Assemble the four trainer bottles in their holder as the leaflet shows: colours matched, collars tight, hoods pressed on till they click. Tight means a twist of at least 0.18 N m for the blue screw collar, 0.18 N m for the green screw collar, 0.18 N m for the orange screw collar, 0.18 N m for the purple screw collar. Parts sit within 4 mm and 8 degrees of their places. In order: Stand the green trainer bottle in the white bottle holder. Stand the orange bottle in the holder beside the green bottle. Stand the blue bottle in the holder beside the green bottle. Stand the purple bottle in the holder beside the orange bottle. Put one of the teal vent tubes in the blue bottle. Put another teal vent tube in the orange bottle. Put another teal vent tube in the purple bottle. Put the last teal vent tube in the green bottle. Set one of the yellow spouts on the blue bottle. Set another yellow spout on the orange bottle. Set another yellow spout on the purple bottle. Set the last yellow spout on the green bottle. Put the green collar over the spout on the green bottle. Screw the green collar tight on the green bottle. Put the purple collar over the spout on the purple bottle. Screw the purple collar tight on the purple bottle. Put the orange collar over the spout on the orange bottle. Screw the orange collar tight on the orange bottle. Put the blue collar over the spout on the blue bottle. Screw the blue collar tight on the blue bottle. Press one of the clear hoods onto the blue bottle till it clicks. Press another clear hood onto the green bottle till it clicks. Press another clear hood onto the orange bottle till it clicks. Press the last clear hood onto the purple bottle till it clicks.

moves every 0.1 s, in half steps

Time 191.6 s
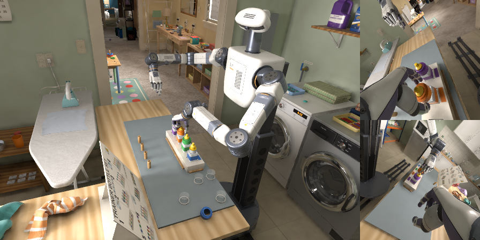C530 R470658613500600499536499407016t515525624i515569626m506543574r490540566l478539559e526618676 L510683536501600500570499428058t515490625i524417625m506417626r490459566l479461560e567640447

L499500498499398503500t500495500i500505500m500505500
L498498501499430503500
L498498501498466501500i500505500m500506500
L498500501498488501500t500496500i500505500m500506500
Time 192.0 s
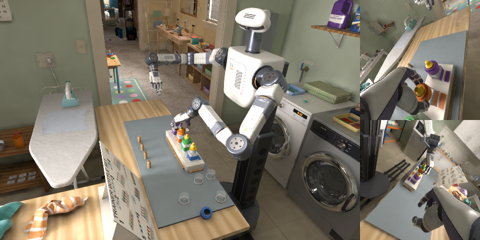C530 R470658613500600499536499407016t515525624i515569626m506543574r490540566l478539559e526618676 L509682536500600501593500464048t515485625i523423626m506423626r490459566l479461560e571650454

Lt500496500i500505500m500506500
Lt500501500i500505500m500506500
Lt500500499i500501500m500502499
Lt500492499i500503499m500504498l500500499
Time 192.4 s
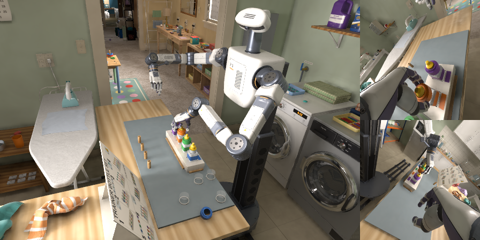C530 R470658613500600499536499407016t515525624i515569626m506543574r490540566l478539559e526618676 L509682536500600500593500464045t515486624i524426626m506426626r490459566l479461560e571651455

Lt501483498i500505499m500506498r500500497l501500497
Lt501480497i499507499m500508498
Li499507499r500500497l501499497
Li499509498m500510497r500500497l501500497
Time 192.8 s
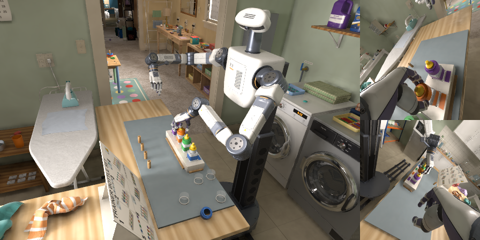C530 R470658613500600499536499407016t515525624i515569626m506543574r490540566l478539559e526618676 L509683536500600500593500464042t515483624i524426625m506426626r490460562l479460556e571651455

L500502500t501482497l500500498
Lr500500497l500500498
hold
L500500500500502500500r500499497l500499498
L500502500500532500500
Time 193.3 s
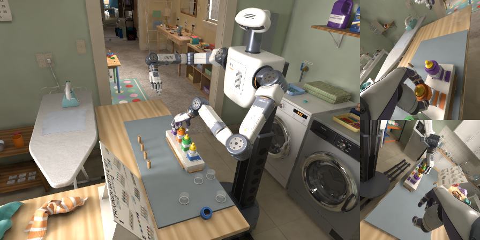C530 R470658613500600499536499407016t515525624i515569626m506543574r490540566l478539559e526618676 L509683536500600500593500462042t515483624i524427625m507426625r491459558l479460553e571651455

L500502500500576500500
L502502499500602500500r499499498l500499499
L502502499500608500500
L500502500502604499500
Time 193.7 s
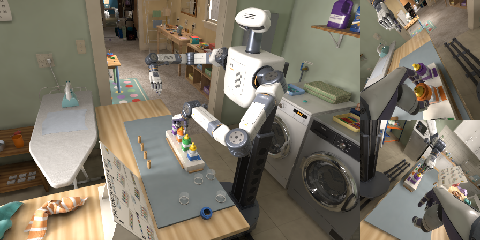C530 R470658612500600499536499407016t515525624i515569626m506543574r490540566l478539559e526618676 L510683536500600499548499412042t515483624i524427625m507426625r490458556l478459552e567640447

L500502500502602499500
L500502500502602499500
L500502500502608499500
L500504500501612497500
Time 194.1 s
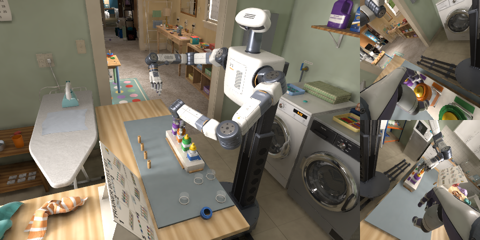C530 R470658613500600499536499407016t515525624i515569626m506543574r490540566l478539559e526618676 L510683536500600500478500402042t516483624i524427625m507426625r490458556l478459551e557633452

L500502500500616500500
L500502500500616500500e426466579
L500504500499616498500
L500502500499616498500e438462589
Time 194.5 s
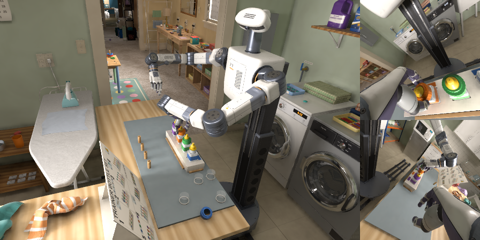C530 R470658613500600499536499407016t515525624i515569626m506543574r490540566l478539559e526618676 L510683536500600500415500448042t516483624i524427625m507426625r490458556l478459551e544628467

L500504500499618498500
L500504500498616501500e454460580
L500504500498616501500
L498502501498606501500t499488498i499505499m500506499r500499500
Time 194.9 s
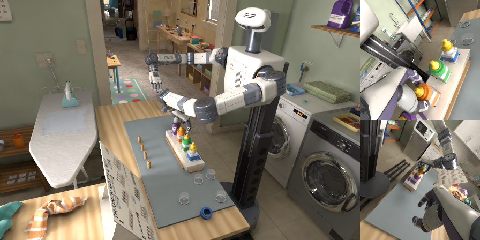C530 R470658613500600499536499407016t515525624i515569626m506543574r490540566l478539559e526617676 L510683536499600501403499525042t516483624i524427625m507426625r490458556l478459551e535621482

L498502501497568499500t500497500i500501500m500502500r500499500
L498502501497532499500t500502500i500499500m500499500r500501500e493488517
Lt500504500i500497500m500497500r500501500
L500502500500488500500t499506500i500493500m500492500r500501501l500500501
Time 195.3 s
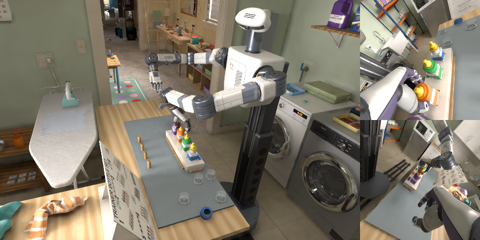C530 R470658613500600499536499407016t515525624i515569626m506543574r490540566l478539559e526617676 L510683536500600500411500545048t516486625i524424625m507423626r490459557l478459552e533618487

L501502502500448500500t499506500i500492500m500491500r500501502
L501500502500410500500t499502500m500495500r500501506l501502505e514504454
L499500498500388500500r500500504l500501504e517498437
L499498498500384500500r500500503l500501502
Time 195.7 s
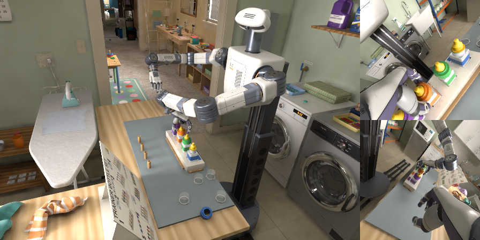C530 R470658613500600499536499407016t515525624i515569626m506543574r490540566l478539559e526617676 L510683536500600499401500485058t515490625i524417625m507417626r490459562l478460556e535619479

L500500500500384500500r500500502l500500502
L502500499502386499500r500500502
L500500500503386501500r500500502
L500498500501384502500r500500502l500500502
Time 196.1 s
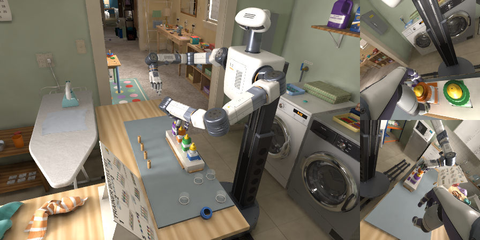C530 R470658613500600499536499407016t515525624i515569626m506543574r490540566l478539559e526617676 L510684536500600499442500419058t515490625i524417625m507417626r490460564l478460558e545624462

L500498500501384502500r500500502
L500500500501386502500r500500502e560498426
L501500502503394501500l501500501
L502498504503402501500e551518460
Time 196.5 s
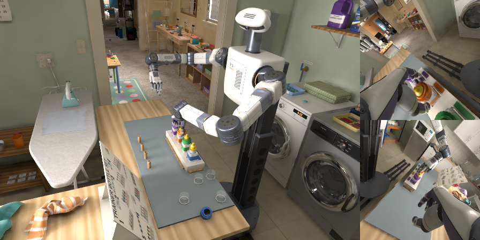C530 R470658612500600499536499407016t515525624i515569626m506543574r490540566l478539559e526618676 L509684536501600499514499401058t515490625i524417625m507417626r490460566l479460559e556625448

L504498503501404502500e561566484
L501500502501400502500e571608510
L500500500501392502500e560608529
L499500498498388501500t500499500i500502500m500501500
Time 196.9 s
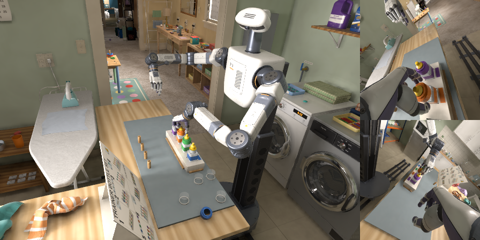C530 R470658612500600499536499407016t515525624i515569626m506543574r490540566l478539559e526617676 L510684536501600501575500434058t515490625i524417625m507417626r490460566l479460560e568641448

L497498499499408503500t500495500i500505500m500505500
L498498501499446503500i500505500
L498500501498478501500t500496500i500505500m500505500
L500498500498494501500t500496500i500505500m500506500
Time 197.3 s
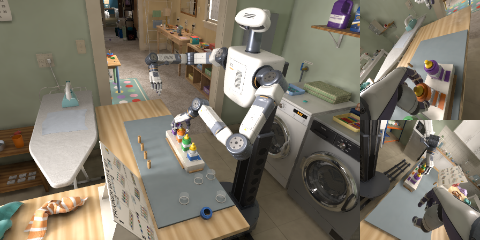C530 R470658613500600499536499407016t515525624i515569626m506543574r490540566l478539559e526617676 L509683536500600501593500464047t515485625i524423625m507423626r490460566l479460560e571650454

Lt500496500i500505500m500506500
Lt500501500i500505500m500501500
Lt500500499i499500500m500502499
L500502500500510500500t500492499i499502500m499504499r500500499l500500499
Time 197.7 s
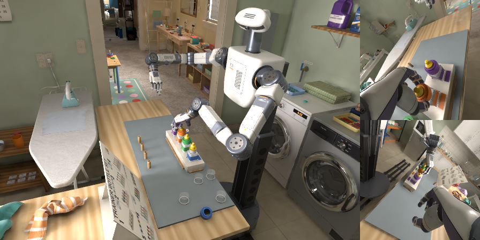C530 R470658613500600499536499407016t515525624i515569626m506543574r490540566l478539559e526617676 L510683536500600500593500464045t515486624i524426625m507425625r490460566l479460560e571650454

L500502500499550498500t500484498i499505499m499507498r500500497l500500497
L500502500499588498500t501481497i499508499m500509498
L500500500500604500500t500483497r500500497l501500497
L500500500503604501500t500483497i499509498m500511497r500500497l501499498e463428472
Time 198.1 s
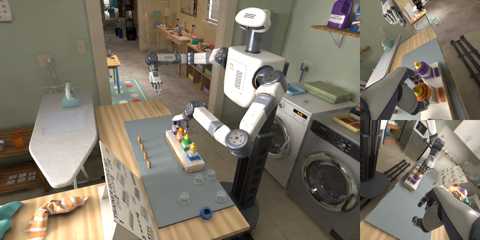C530 R470658612500600499536499407016t515525624i515569626m506543574r490540566l478539559e526617676 L510684536500600499559499419042t516483624i523426625m506425625r490460563l479460556e568641448

L500502500502602499500l501499498
L500502500502600499500r500500497l500500498
L500502500502602499500
L500502500502610499500t499482497r500499497l500500498
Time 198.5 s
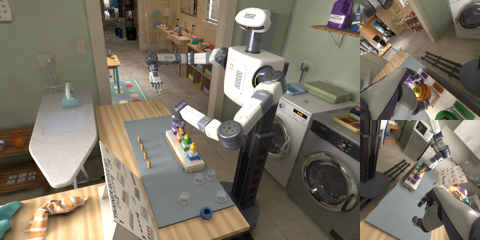C530 R470658613500600499536499407016t515525624i515569626m506543574r490540566l478539559e526618676 L510684536500600500492500400042t516483624i523427625m506426625r490460559l479460554e559632449

L498502501500616500500
L498502501500616500500
L501502502499618498500r500499498l500499498e429472584
L501502502499618498500
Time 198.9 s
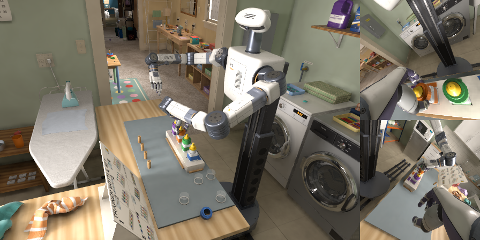C530 R470658612500600499536500407016t515525624i515569626m506543574r490540566l478539559e526618676 L510684536499600500423499436042t516483624i523427625m506426625r490458557l479459552e546629464

L498502501499616498500e441464590
L500502500499618498500t498482497i500508499r499499499
L500502500499618498500
L501502502499618498500e469470570
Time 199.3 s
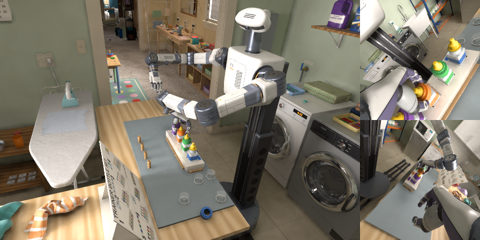C530 R470658613500600499536499407016t515525624i515569626m506543574r490540566l478539559e526618676 L510684536500600501401500512042t515483624i524427625m506426625r490458556l478459551e536623480

L499502503497594499500t499491499i499504499m500505499
L501502502498554501500t501500500i499500500m499500500r501500500
L500502500500522500500t501502500i500497500m500498500
L500502500500508500500t500504500i500496500m500496500
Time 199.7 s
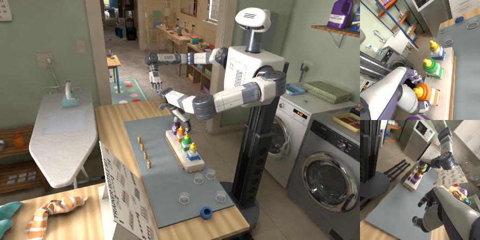C530 R470658613500600499536499407016t515525624i515569626m506543574r490540566l478539559e526617676 L510684536500600501410500545046t517486625i524425625m506424625r491458556l478459551e533619486

L500502500500478500500t499506500i500491500m500491500r500501502l500501501
L501500502498434501500t499504500m500493500r500503503l500502505e510512472
L500500500500400500500r499501506l500501504e514502450
L499498498500388500500t499500500i500499500r499501504l500501503
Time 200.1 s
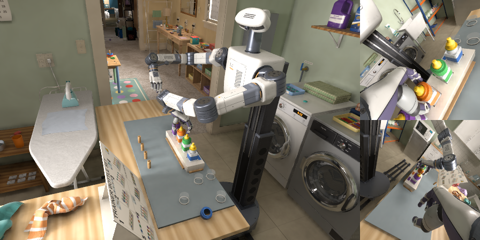C530 R470658613500600499536499407016t515525624i515569626m506543574r490540566l478539559e526618676 L510684536499600500400499499058t516490625i524417625m506417625r490460561l478460555e535620482

L499498498502386499500r500500503l500500502
L502500499502384499500r500500502
L500500500502384499500t500499500r500500502l501500502
L500500500500386500500r500500502e559518410
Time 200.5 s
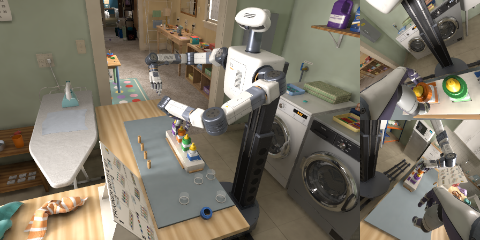C530 R470658612500600499536499407016t515525624i515569626m506543574r490540566l478539559e526617676 L510684536500600499431500428057t515490625i524417625m506417625r490460563l478461557e543625466

L500500500500384500500r500500502l501500502
L500498500501384502500r500500502l500500502
L500498500503390501500
L502498499503396501500r500500501
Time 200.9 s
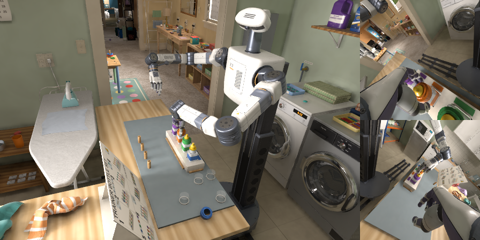C530 R470658612500600499536499407016t515525624i515569626m506543574r490540566l478539559e526617676 L509684536501600499502499400057t515489625i524417625m506417625r490460566l478461559e555627450

L503500501503402501500e554528465
L502500504501402502500e565578491
L500500504501398502500e569610520
L499500498499390503500
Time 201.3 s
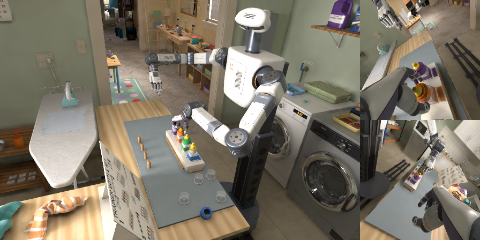C530 R470658613500600499536499407016t515525624i515569626m506543574r490540566l478539559e526618676 L510684536501600500566500425057t515489625i524417625m506417625r490460566l478461559e567639447

L499498498499392503500t500496500i500505500m500505500
L497498499499420503500
L498498501498456501500t500496500i500505500m500505500
L497500499498484501500t500496500i500505500m501505500
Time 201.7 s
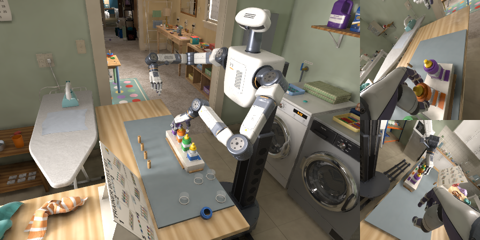C530 R470658613500600499536499407016t515525624i515569626m506543574r490540566l478539559e526617676 L509684536500600501593500464048t515485625i524423625m506422625r490460566l478461559e572650454

Lt500496500i500505500m501505500
Lt500501500i500505500m500505500
Lt500497500i500501500m500501500
Lt500490499i499503500m500503499r500500498l501500499
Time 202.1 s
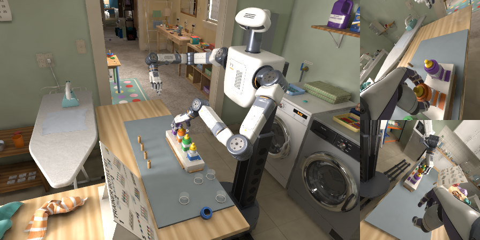C530 R470658613500600499536499407016t515525624i515569626m506543574r490540566l478539559e526617676 L509684536500600500593500464045t515485625i524426625m506425626r490460566l478461559e572651455

Lt501482497i499505499m500506498r500500497l501500497
L500500500500510500500t501482496i499508498m500508497r500500497
L501502502499548498500t501481496i499510498m499510497r500500497l501500497
L500502500499588498500r500500497
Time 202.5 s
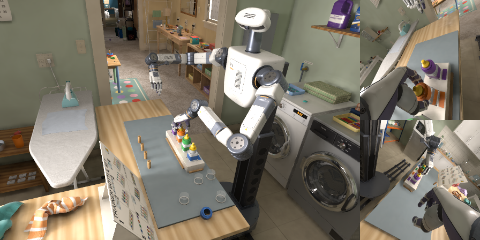C530 R470658613500600499536499407016t515525624i515569626m506543574r490540566l478539559e526617676 L510684536500600499584499445042t515483624i524426625m506425625r490460562l479461556e571649453

L502502499500608500500m500510498r500500497l500500498
L502500499502608499500r500500497l500500498
L500500500502604499500
L498500501502602499500r500499497l500499498
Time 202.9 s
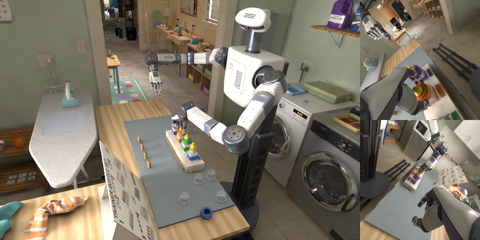C530 R470658613500600499536499407016t515525624i515569626m506543574r490540566l478539559e526617676 L510684536500600499525499403042t516483624i524426625m506425625r491460559l479460554e564636447

L500500500502606499500
L500502500502612499500
L500502500499616498500t500482497r499499499l500499499
L501500502499618498500e424470578
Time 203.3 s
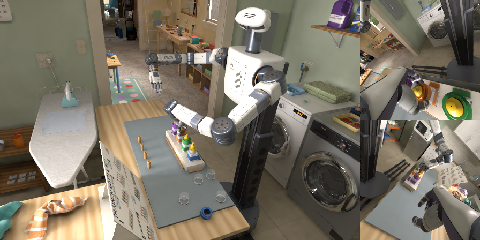C530 R470658612500600499536500407016t515525624i515569626m506543574r490540566l478539559e526617676 L510684536500600500450500413042t516483624i524426625m506426625r490459557l478459552e552632457

L501500502499618498500
L500502500500616500500r500498499l500499499e434464586
L500502500498618501500
L500502500498618501500
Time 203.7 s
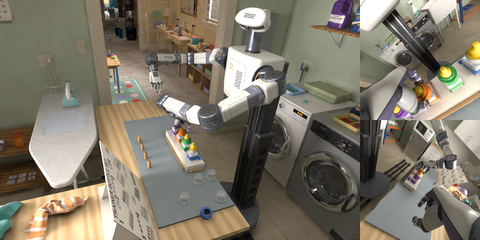C530 R470658613500600499536499407016t515525624i515569626m506543574r490540566l478539559e526617676 L510684536499600501403500476042t516483624i524427625m506426625r490457556l478458551e540625473

L500502500497616499500
L500502500497616499500
L500500500497588499500t496481497
L501500502498546501500t492482496
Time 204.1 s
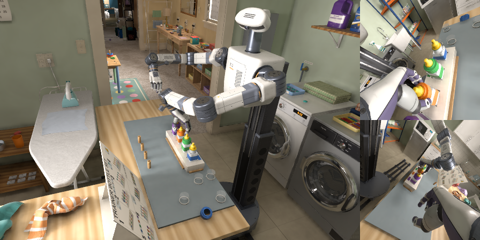C530 R470658613500600499536499407016t515525624i515569626m506543574r490540566l478539559e526617676 L510684536500600501409500542040t523482625i523426625m506427625r490457556l478458551e534621486

L501500502498516501500t488483496
hold
Lt486483496
Lt493488498i500507499m501506498
Lt497497500i500502500m500502500
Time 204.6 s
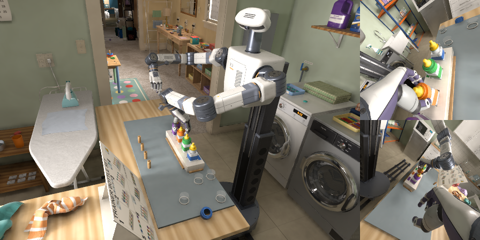C530 R470658612500600499536499407016t515525624i515569626m506543574r490540566l478539559e526617676 L510684536500600500410500544041t523482624i523426625m506427625r490457556l478458551e534621486

L499498503t500501500i500499500m500499500
Lt500503500i500497500m500497500
L498490501t499500500i500499500m500499500
L500464500t499502500i500498500m500498500
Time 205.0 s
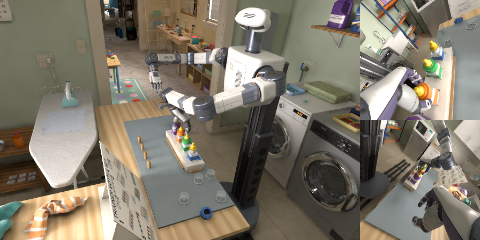C530 R470658613500600499536499407016t515525624i515569626m506543574r490540566l478539559e526617676 L510683536500600500411500545046t523485625i523423625m505424625r490457556l478458551e534621487

L502436495498496501500t497509500i500491500m500489500r500502502l500501502e493466483
L505416479498480501500t495508500r500501504l500501503e490434464
L508416464496464502500t494506500i500493500m501492500r500503505l501502506e497412443
L511438452496452502500t495502500m501498500r500501506l500501503e506418434
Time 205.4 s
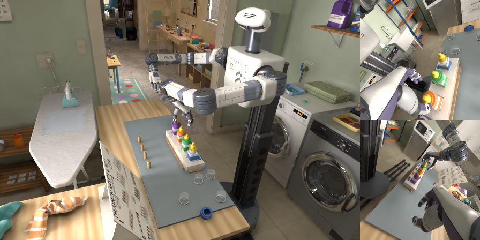C530 R470658613500600499536499407016t515525624i515569626m506543574r490540566l478539559e526617676 L511667531498600498405499530063t518492625i523414626m506414626r490460561l478460555e532609480

L513468448496446500500r500500504l501502503e519448429
L513490443496442500500t498500500r500499503l501501503e527478427
L513498443496440500500r500500502
L512504444496442500500r500500502
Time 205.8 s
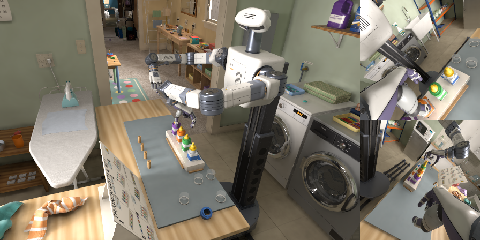C530 R470658613500600499536499407016t515525624i515569626m506543574r490540566l478539559e526618676 L513665520499600494400499490064t515493625i523414626m506414626r490459565l479461559e537602465

L512504444496442500500l500500501
L513504443496442500500r500500501
L514504445496442500500e552498430
L514504445496442500500e555500433
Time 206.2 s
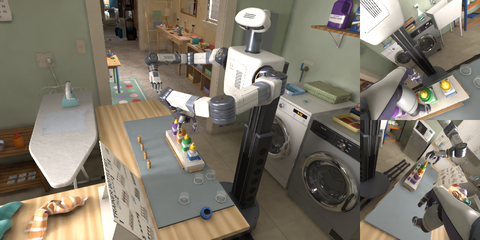C530 R470658613500600499536499407016t515525624i515569626m506543574r490540566l478539559e526618676 L516666509502600491413497452064t515493625i523414626m506414626r490459566l479461559e546603451

L512502444496442500500e556510439
L512504444496444497500e562512441
L512504444496444497500e560502446
L512504444495444498500e562498450
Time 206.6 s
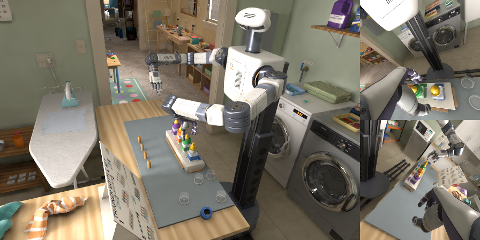C530 R470658613500600499536499407016t515525624i515569626m506543574r490540566l478539559e526617676 L519666498507599490438496421064t515493625i523414626m506414626r490459566l479461559e558604439

L512502444495442498500e568494449
L512502444496442497500e570492452
L512504444498444496500
L512502444498444496500
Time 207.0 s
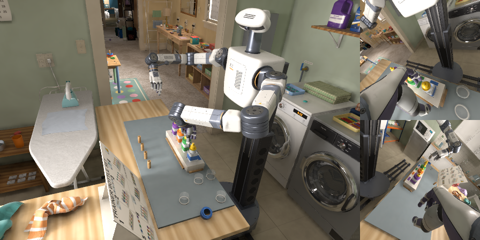C530 R470658613500600499536499407016t515525624i515569626m506543574r490540566l478539559e526618676 L521667486513599491474495404064t515493625i523414626m506414626r490459566l479461559e572603429

L512504444498444496500
L512504444497442495500
L512504449497448495500
L507502467499468498500
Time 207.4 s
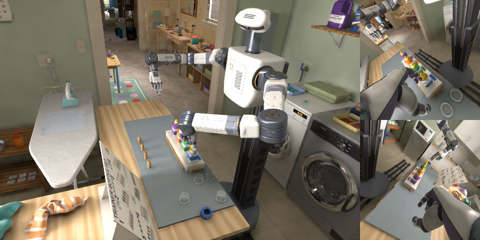C530 R470658612500600499536499407016t515525624i515569626m506543574r490540566l478539559e526618676 L524668476519598496511493401064t515493625i523414626m506414626r490459566l479461559e586603423

L502500487500488500500
hold
hold
hold
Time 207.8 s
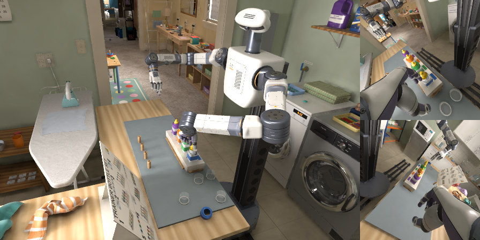C530 R470658613500600499536499407016t515525624i515569626m506543574r490540566l478539559e526618676 L523668475519598496513494401064t515493625i523414626m506414626r490459566l479461559e588603423

hold
L506502477499478498500e523488492
L510504454498456496500
L511502440500442496500
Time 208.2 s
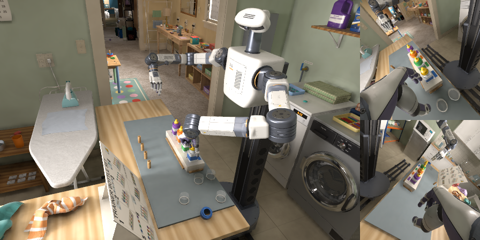C530 R470658613500600499536499407016t515525624i515569626m506543574r490540566l478539559e526618676 L525668470521598499532492405064t515493625i523414626m506414626r490459566l479461559e592601421

L514504441502442495500
L514504441500442496500
L513504443500442496500
L513502443502442495500
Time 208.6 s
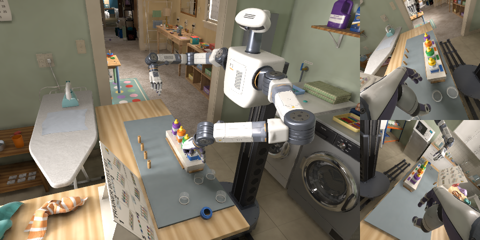C530 R470658613500600499536499407016t515525624i515569626m506543574r490540566l478539559e526618676 L527669458523597509567491426064t515493625i523414626m506414626r490459566l479461559e606601419

L513504443503444496500
L514504441503444496500
L514504441503442496500
L513504443503442496500
